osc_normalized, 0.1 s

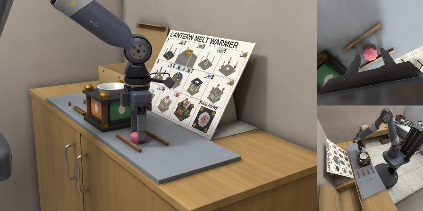R 469 -209 40, 0 -1 -100, -30 -96 1, 60. Base. Camera -37 -1075 414, 53 80 -29, 84 -55 1

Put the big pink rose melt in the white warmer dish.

[0.001, -0.003, -0.002, 0.000, 0.000, 0.000, 0.32, 0.000, 0.000, 0.000]
